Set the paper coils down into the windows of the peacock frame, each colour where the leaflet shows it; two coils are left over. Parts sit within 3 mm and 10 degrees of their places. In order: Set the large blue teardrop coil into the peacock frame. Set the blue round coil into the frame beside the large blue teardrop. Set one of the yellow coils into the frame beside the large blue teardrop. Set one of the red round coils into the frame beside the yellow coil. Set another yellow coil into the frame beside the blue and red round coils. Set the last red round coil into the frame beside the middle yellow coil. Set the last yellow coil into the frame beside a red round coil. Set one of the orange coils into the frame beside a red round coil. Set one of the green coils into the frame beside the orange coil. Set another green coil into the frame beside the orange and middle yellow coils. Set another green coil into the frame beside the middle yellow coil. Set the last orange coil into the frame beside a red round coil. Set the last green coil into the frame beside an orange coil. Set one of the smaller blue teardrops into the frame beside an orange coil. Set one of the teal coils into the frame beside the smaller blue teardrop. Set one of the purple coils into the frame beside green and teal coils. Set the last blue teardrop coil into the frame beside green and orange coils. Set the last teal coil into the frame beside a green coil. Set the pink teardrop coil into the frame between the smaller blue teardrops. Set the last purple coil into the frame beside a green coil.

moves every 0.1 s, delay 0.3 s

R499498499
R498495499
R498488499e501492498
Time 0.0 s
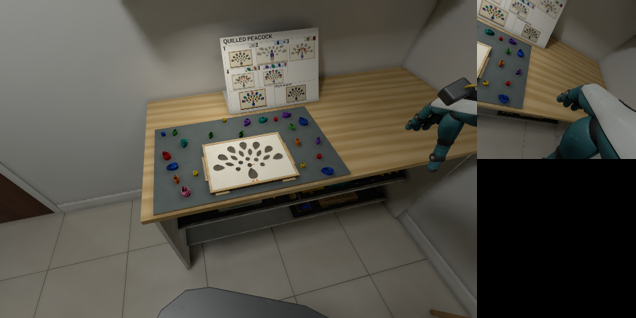C549 R594584332500600500517500599096t515488623i521606624m504606625r487607622l472604602e607499236 E510546

R498479499e499482498
R499471499e497474498
R499471499e496473499
R499474500e498475500
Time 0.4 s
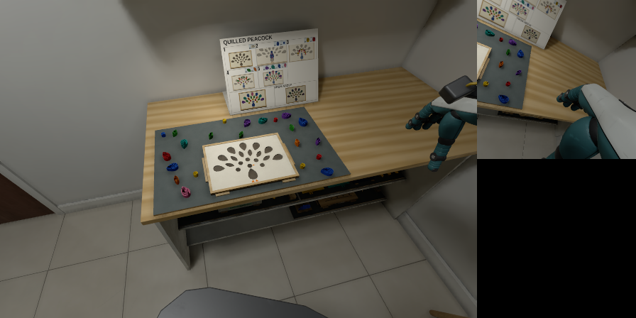C549 R594583333500600500517500599096t515488623i521606624m504606625r487607622l472604602e607498237 E510546

R498477500e500477501
R499477500e501477501
R499479500e502479501
R499485500e504485503
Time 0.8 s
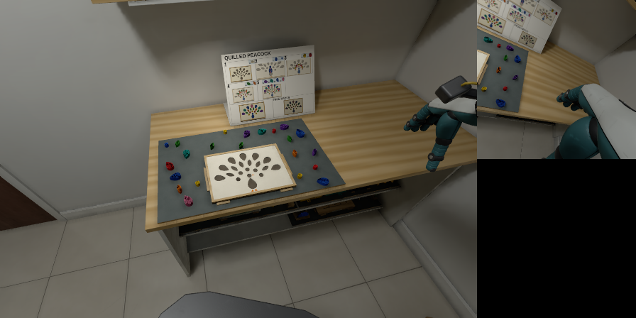C547 R595582336500600500517500599096t515488623i521606624m504606625r487607622l472604602e605497240 E510546

R498494500
hold
hold
hold
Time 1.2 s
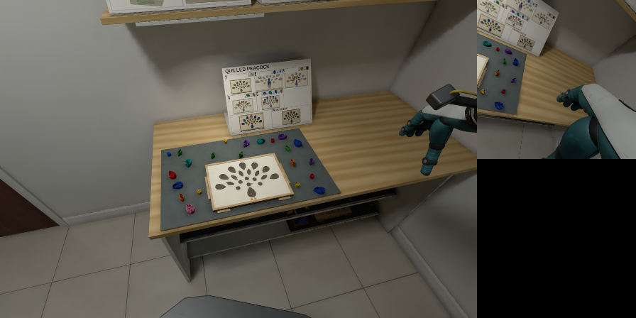C546 R595585338500600500517500599096t515488623i521606624m504606625r487607622l472604602e606498243 E510546

hold
R498497500
B501501504
B504503513
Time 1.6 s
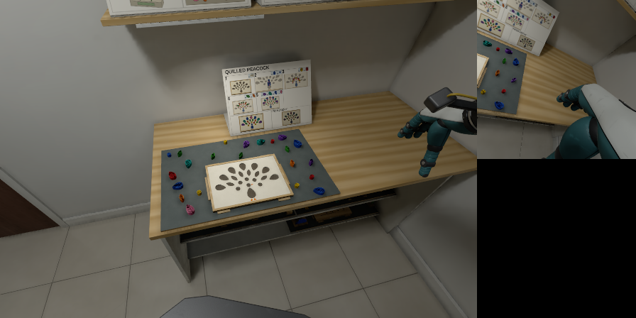C546 R595585337500600500517500599096t515488623i521606624m504606625r487607622l472604602e605498243 E510546

B508506526
B512509538
B515511549
B518514558
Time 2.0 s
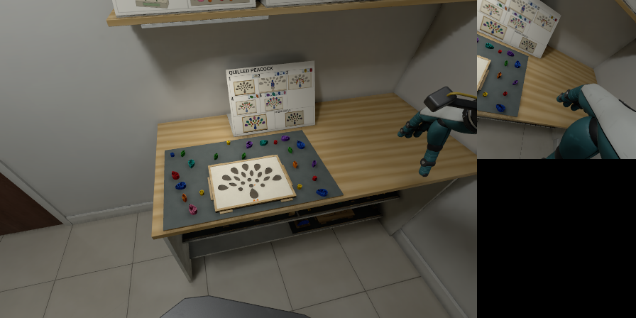C546 R595585338500600500517500599096t515488623i521606624m504606625r487607622l472604602e605498244 E510546

B520516567
B522518574
B523519579
B524520581
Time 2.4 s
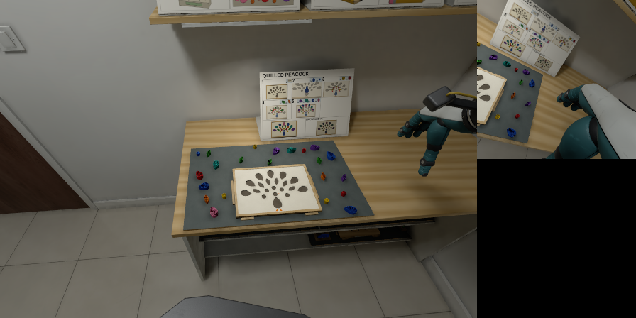C546 R594585338500600500517500599096t515488623i521606624m504606625r487607622l472604602e604498243 E510546

B524520581
B523519579
B522518576
B520517569
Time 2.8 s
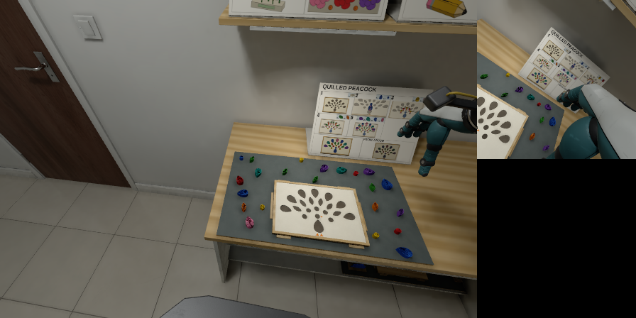C546 R595585338500600500517500599096t515488623i521606624m504606625r487607622l472604602e605498243 E510546

B519515563
B516513554
B513510543
B509507531
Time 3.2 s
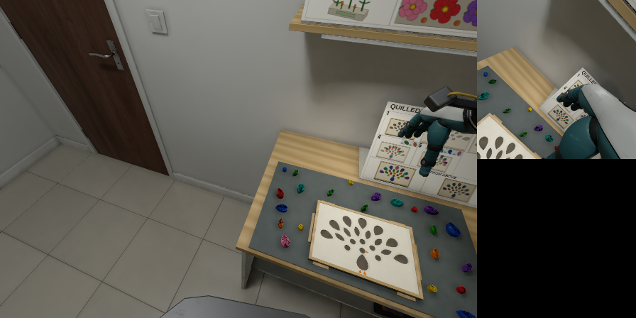C546 R595585337500600500517500599096t515488623i521606624m504606625r487607622l472604602e605498242 E510546

B506504519
hold
hold
hold
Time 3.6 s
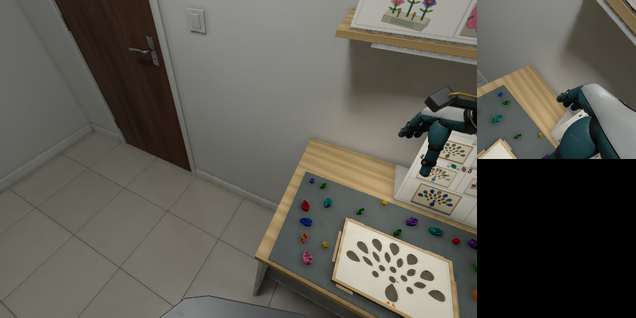C546 R595585337500600500517500599096t515488623i521606624m504606625r487607622l472604602e606498241 E510546

hold
hold
hold
E489501
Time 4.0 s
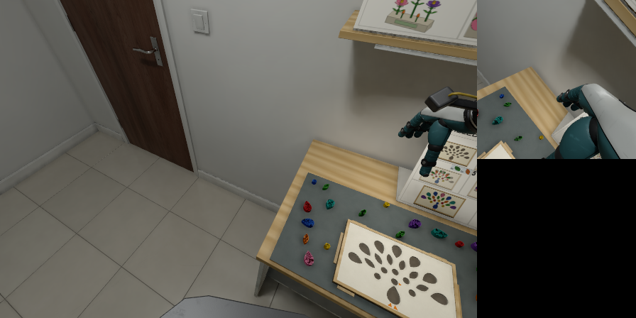C546 R595585338500600500517500599096t515488623i521606624m504606625r487607622l472604602e605498243 E510546

E463504
E428509
E396513
E373516
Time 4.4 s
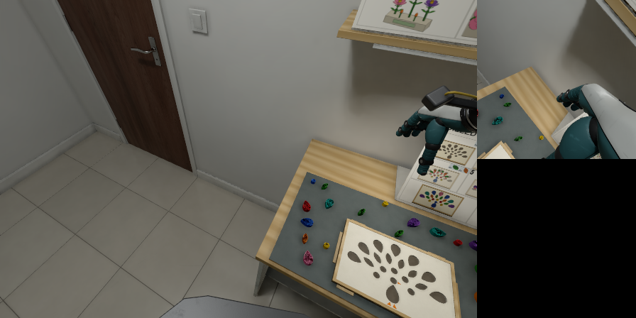C547 R590585342500600500513500599096t515488623i521606624m504606625r487607622l472604602e605498247 E507546

E366516
E374515
E400512
E436508
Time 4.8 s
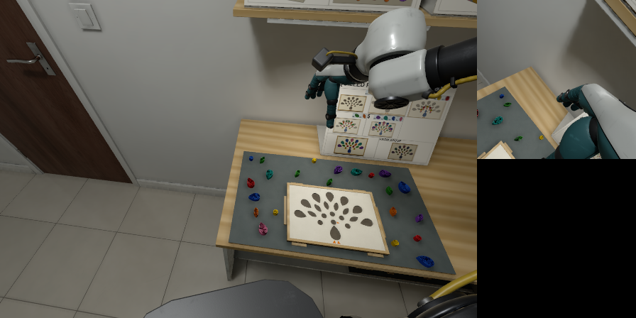C550 R530584371500600500466500594096t515488623i521606624m504606625r487607622l472604602e586497294 E480550

hold
hold
hold
hold
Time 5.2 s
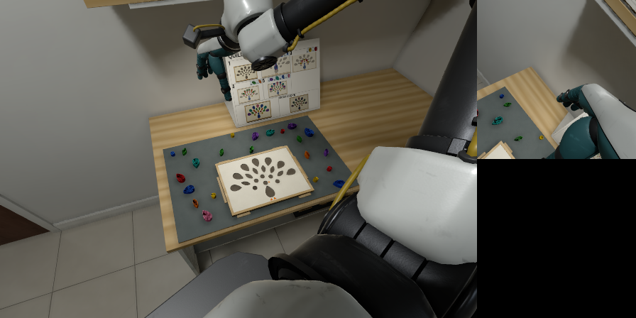C552 R481583374500600500436500577096t515488623i521606624m504606625r487607622l472604602e560496320 E460552

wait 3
Ri499500500m500495500r500499500
Ri497500500m500471496r500482501l500495503
Ri495500500m501446477r501452490l503467506
Ri495500500m502447460r502438461l507440489
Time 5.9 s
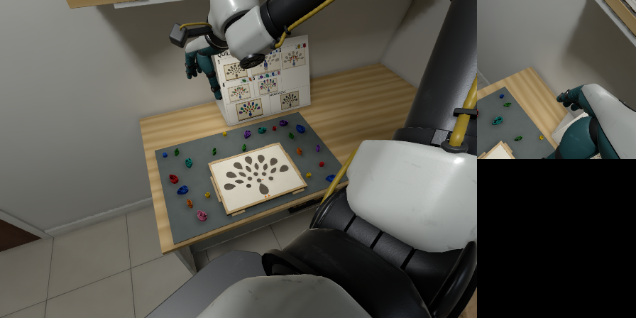C552 R479583373500600500435500576096t515488623i521606624m504605625r487606622l472604602e558496321 E460552

Rm502469455r502456449l507442460
Rm501490471r501482461l502470454
Rr501498480l500494469
Rl501502489
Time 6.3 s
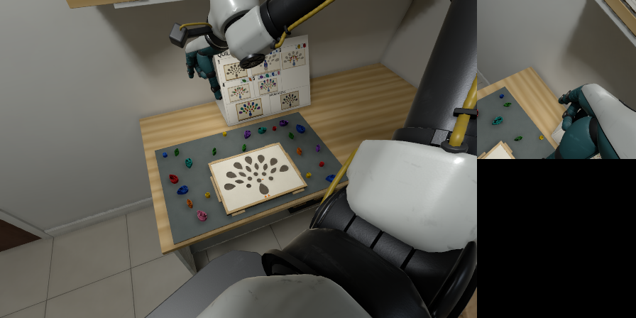C552 R479583373500600500435500576072t515488623i515605624m506546587r489542587l478544592e558496321 E460552

Rr500500495l500501497
Rr500500498l501500498
hold
hold
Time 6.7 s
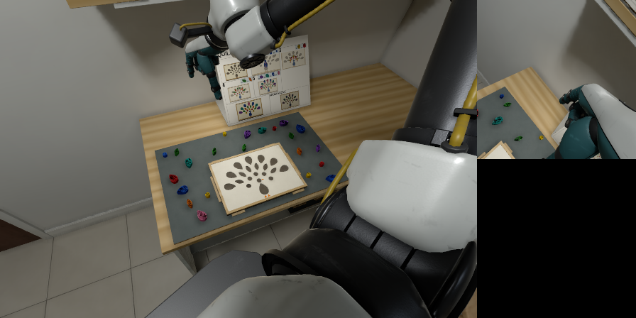C552 R479583373500600500435500576072t515488623i515605624m506544575r490540567l478539560e559496321 E460552

hold
R501499500
R502500501
R504501503501501501500
R506502504
R508504505501501501500
R510505507502501501500
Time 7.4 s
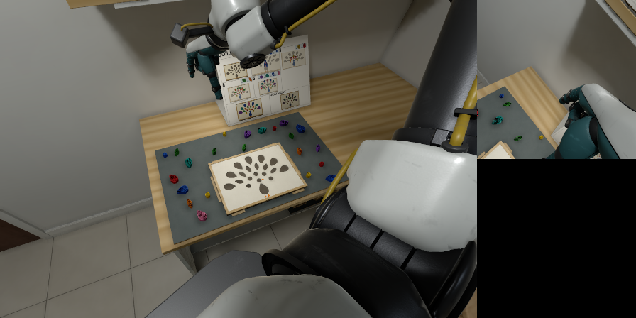C552 R480584374500600500435500576072t515488623i515605624m506544575r490540566l479539559e560498322 E460552

R511506508502502501500
R513508509502503501500
R515510510502503501500
R516512511502503501500
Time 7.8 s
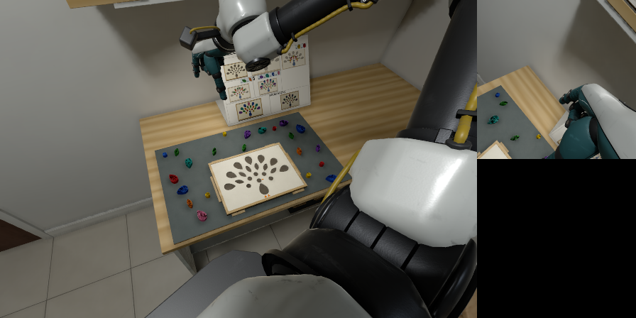C552 R483586377498600502436497577072t515488623i515605624m506544575r490540566l479539559e567505324 E460552

R517513511502504501500
R518516511502505501500
R519518510502505501500
R519520509502506501500
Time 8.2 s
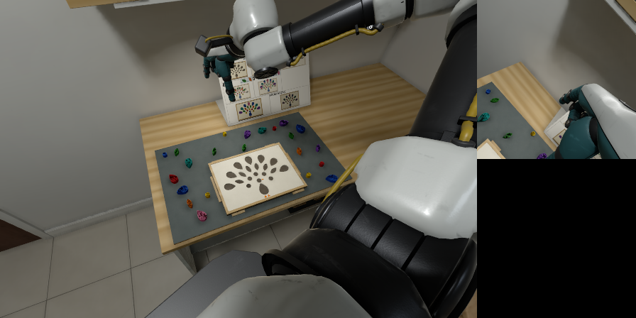C552 R489590382496600504440495580072t515488623i515605624m506544575r490540566l479539559e576518326 E460552

R519522507502507501500
R519524506502507501500
R519526505501507500500
R518528503501507500500
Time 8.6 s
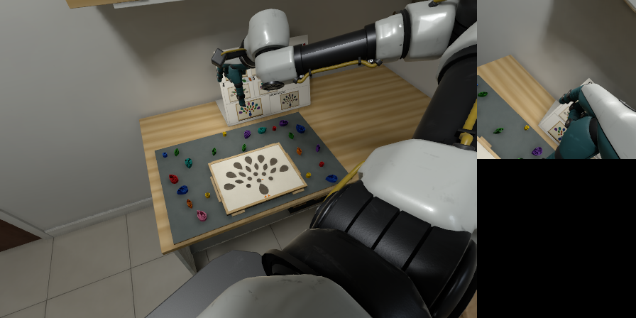C552 R497598386495600507446492584072t515488623i515605624m506544575r490540566l479539559e585536326 E460552

R518529501500508500500
R516529498500509500500
R515529497499509499500e503548485
R513530495499508499500e500544484
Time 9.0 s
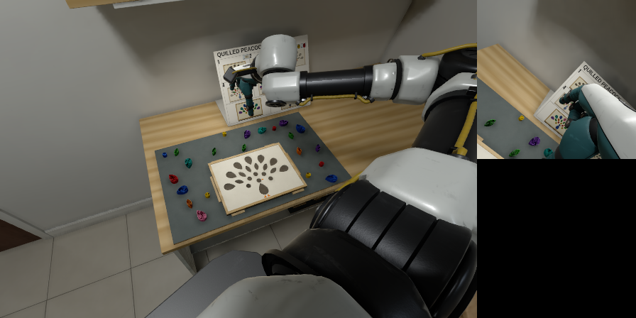C552 R505609388495599509455490589072t515488623i515605624m506544575r490540566l479539559e590559322 E460552

R511529493498507499500e498546482
R509527491498507499500e496543482
R508526490497507499500
R507525490497507499500
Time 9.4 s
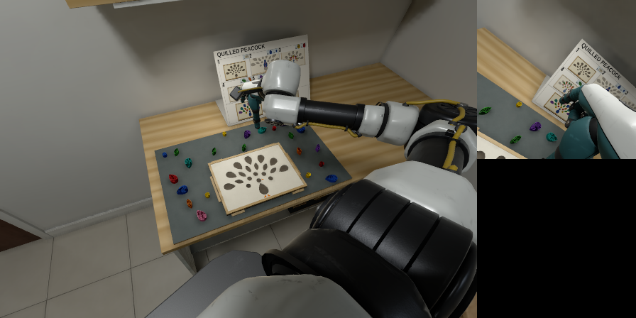C552 R511621387496600508465491593072t515488623i515605624m506544575r490540566l479539559e590577316 E460552

R506522490497506498500
R504520490498506498500
R502517490498505499500
R501514491498504499500
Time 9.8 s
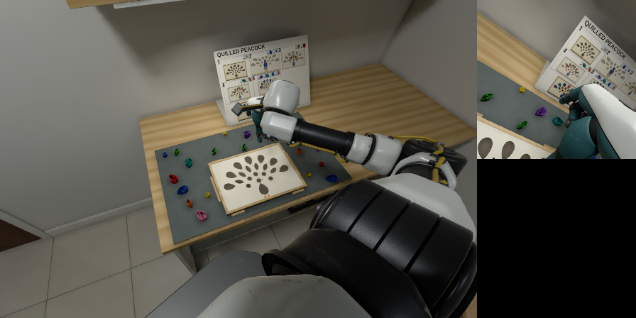C552 R515632383498600504474495596072t515488623i515605624m506544575r490540566l479539559e588592309 E460552

R501511492498503499500
R500507494
R500504496499501500500
R499501498499501500500
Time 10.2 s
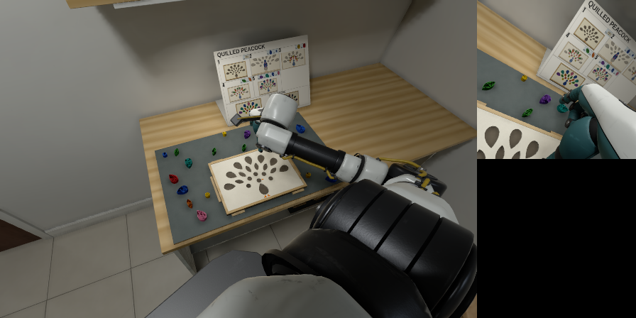C552 R516639380500600501480499598072t515488623i515605624m506544575r490540566l479539559e584601304 E460552

R499500499
hold
hold
hold
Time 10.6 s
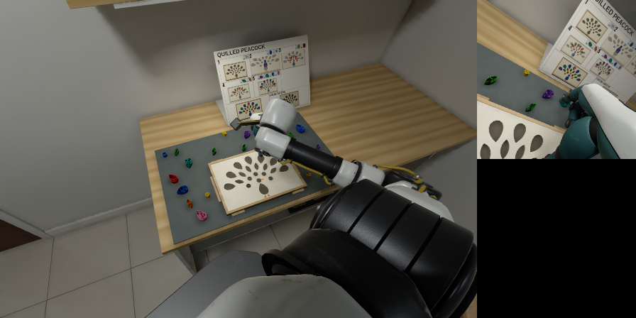C552 R517641378500600500482500598072t515488623i515605624m506544575r490540566l479539559e583602303 E460552

hold
R498498499
R498497499
hold
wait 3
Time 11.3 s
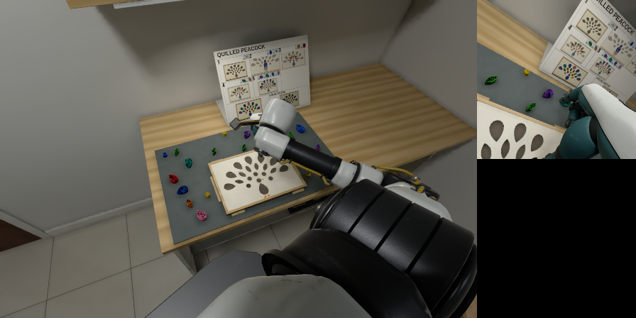C552 R516640378500600500482500598072t515488623i515605624m506544575r490540566l479539559e583602303 E460552

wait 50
R505502505500504500500t500510502i500484502
R513506512500509501500t500512502i500483502
R526511523500517503500t500513501i500485501
R538516531501524504500t500510500i500489500
R549521540501530504500t500509500i500489500
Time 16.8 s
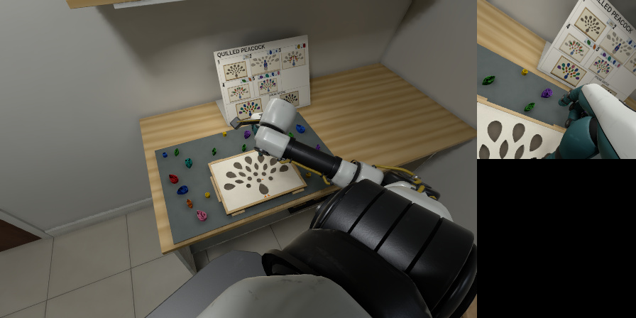C552 R519642380499600500487500599058t515496625i515592626m506544575r490540566l479539559e584602303 E460552

R554523543501533505500t500510500i500489500
R555523546502535505500t500510500i500496500
R555523545503535504500t500509500i500496500
R554521544503535504500t500503500i500499500
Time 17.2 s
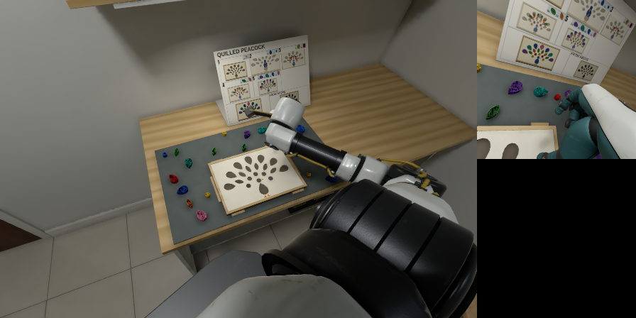C552 R536650395493600501524501597039t515508625i515579626m506544575r490540566l479539559e584599306 E460552

R552515541504533503500t500505499i501488498m500500498r500500499
R544511536504528502500t500502500i500498500m500500499r500501500
R535509528503523501500t500509499i500491499r500500499
R522512518502515501500t500501500i499504501m500500501r500500501
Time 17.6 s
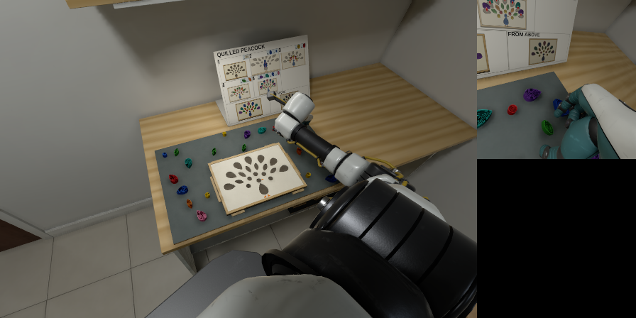C552 R558658413489599508565501576028t515516625i515574625m506544574r490540566l479539559e572605311 E460552

R513514510502509500500
R505511503501504500500
Rt500499500i500502500
hold
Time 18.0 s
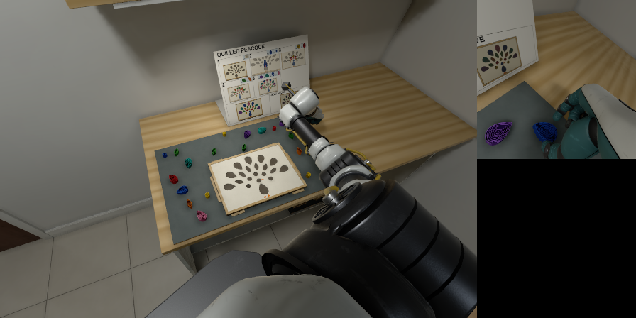C552 R569664421489599513581501559023t515520624i515573626m506544574r490540566l479539559e560606319 E460552

hold
hold
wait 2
R500497498
hold
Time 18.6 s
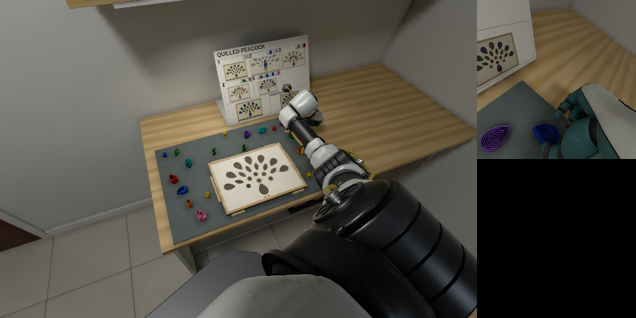C552 R569665422490598514582500558025t515519624i515574626m506544574r490540566l479539559e559606319 E460552

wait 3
R499499497
hold
R499501497
R499503498
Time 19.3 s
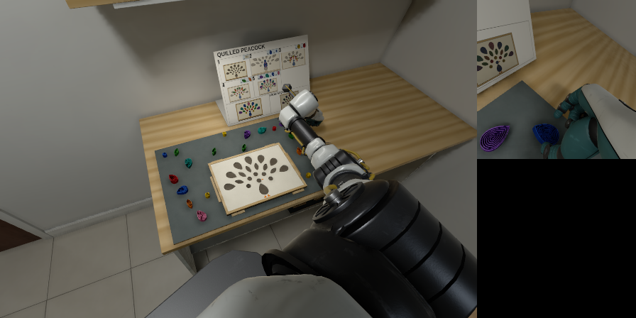C552 R569665422490598514582500558025t515519624i515575626m506544574r490540566l479539559e559606319 E460552

R499504498
R499504498
R500503498
R500504499
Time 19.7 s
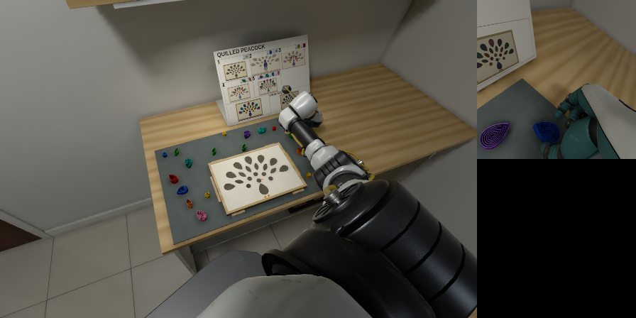C552 R569667421490599514582500558025t515519624i515575626m506544574r490540566l479539559e558607319 E460552

R500503499
R499503499
R500503498
R499504499
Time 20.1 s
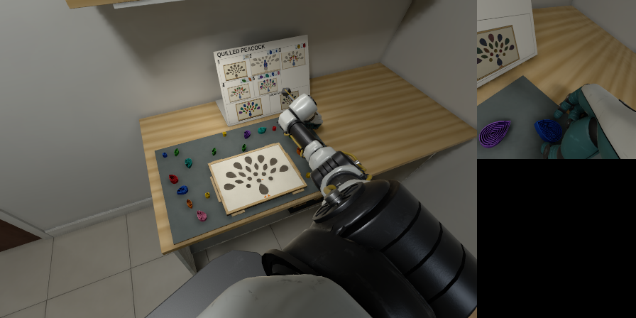C552 R569669421490598514582501558025t515519624i515575626m506544574r490540566l479539559e557607319 E460552

R500498498
R499498498
hold
hold
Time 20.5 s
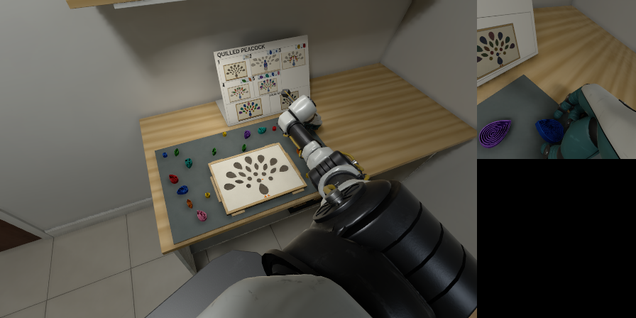C552 R569669422490598514582500558025t515519624i515575626m506544574r490540566l479539559e556607320 E460552

hold
hold
R499496499
R499494499i500500499
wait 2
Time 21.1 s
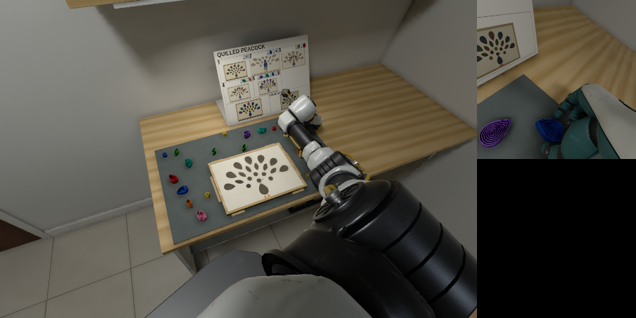C552 R569669421490598514582500558025t515519624i515575626m506544574r490540566l479539559e557607319 E460552

hold
Ri500500501
hold
R501497498
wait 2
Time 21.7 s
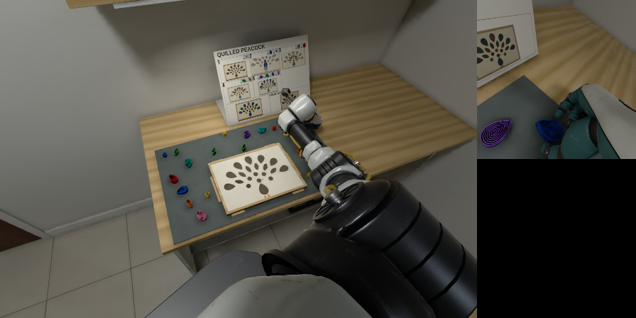C552 R569669421490598514582500558026t515519624i515575626m506544574r490540566l479539559e557607319 E460552

hold
Rt500505500i500494500
hold
Rt500505500i500494500
Rt500504500i500494500
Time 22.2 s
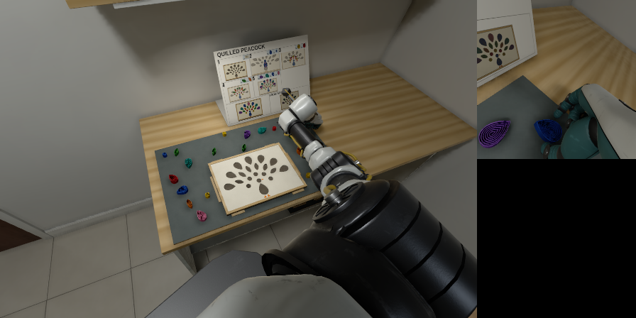C552 R569668421490598514582500558024t515520624i515574626m506544574r490540566l479539559e557607319 E460552

Rt500504500i500494500
Rt500504500i500493499
Rt500503499i500495498m500500499r500500499
Rt500504499i500495498m500500497r500500497l500501498
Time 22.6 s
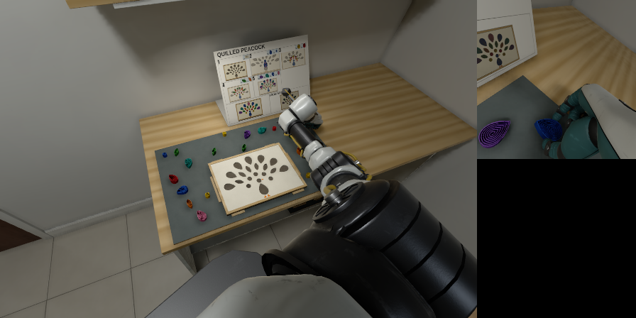C552 R569668421490598514582500558016t515525625i516568626m506544574r490540566l479539559e557607319 E460552

R500497499
R500490499i500497499m500500497r500500497l501500497
R499481498m500500497r500500497l500500498
R496475492501501500500
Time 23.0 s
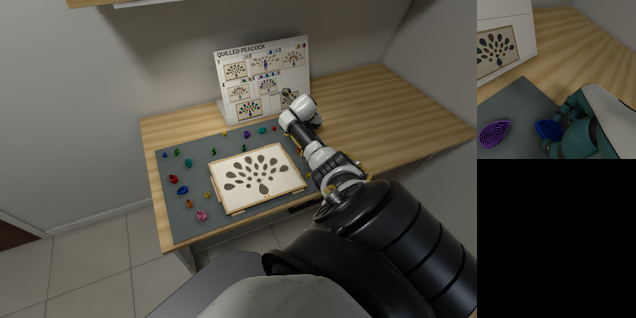C552 R569668421490598514582500558016t515524624i515566625m506544572r490540564l479539558e557607319 E460552

R491476484500502500500
R483481471500502500500
R475487460500503500500
R470492450499504500500
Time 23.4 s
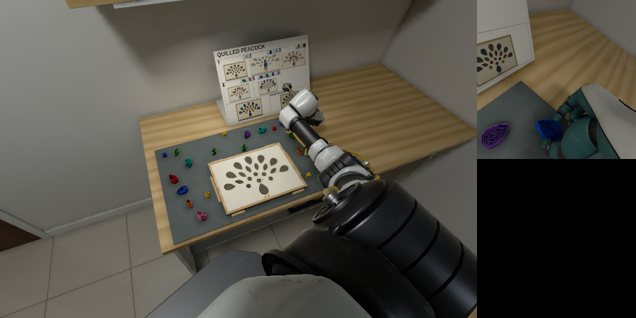C552 R568661419490598515583500556016t515524624i515566625m506544569r490540561l478539556e564606316 E460552

R466493445499505500500
R464494442499505500500
R464496442499505500500
R465497443499505501500
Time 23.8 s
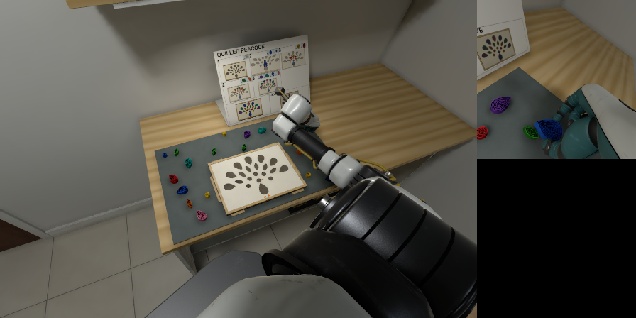C552 R557657401491598516585499552016t515524624i515566625m506544569r490540561l478539556e575607307 E460552

R464498443499506501500
R464499443499506500500t500505499m500500499r500501499l501501499
R464501443499505500500
R464502444499505500500
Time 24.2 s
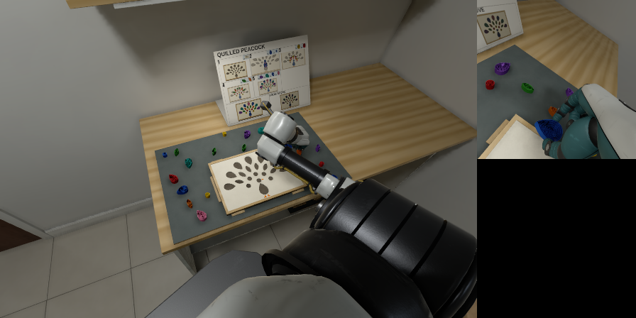C552 R544656379492598516589500546016t515524624i515566625m506544569r490540561l478539556e573615295 E460552

R466503446500505500500
R471504455500504500500
R477506463499503500500
R484511475499502500500
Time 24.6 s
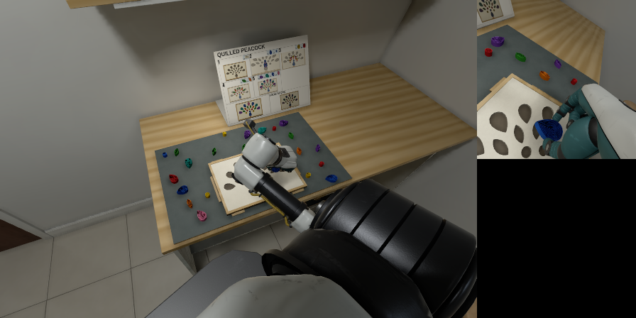C552 R531656358493598517592500539016t515525624i515567625m506544568r490541561l479540555e557629277 E460552

R490515485
R495516493500501500500
R497513497
R499507499
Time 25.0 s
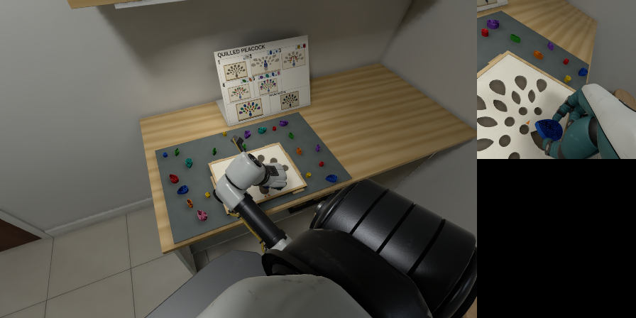C552 R525660347494598516593500536016t515525624i515567625m506544568r490541561l479540555e545633264 E460552

hold
hold
hold
hold
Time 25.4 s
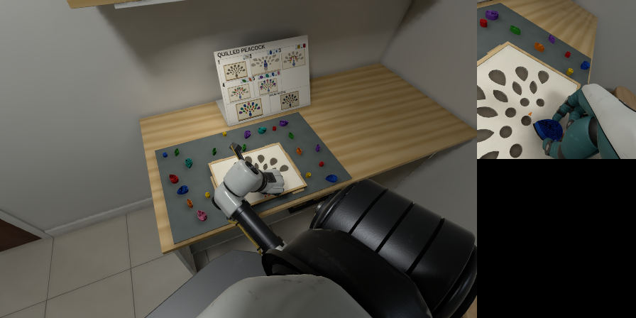C552 R524664347494598516593500536016t515525624i515567625m506544568r490541561l479540555e545633262 E460552

R499499500
R498499501
hold
R498499501
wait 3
R500499499
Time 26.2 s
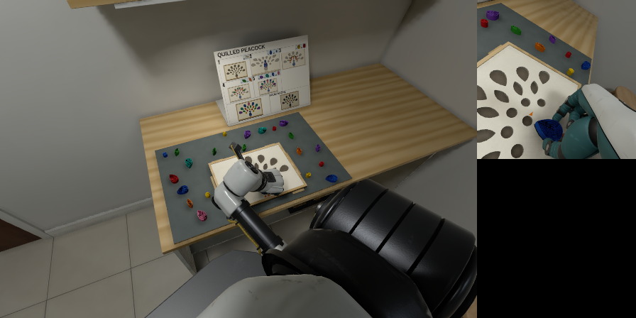C552 R524664347494598516593500536016t515525624i515567625m506544568r490541561l479540555e544633263 E460552

R501500499500501500500
R501501499
R500502499
R499503499
R499504500
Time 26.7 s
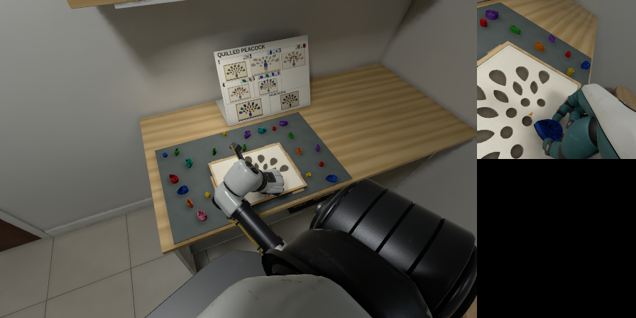C552 R524665347494598516594500535016t515525624i515567625m506544568r490541561l479540555e545633263 E460552

R499503500
hold
hold
Rt500503500
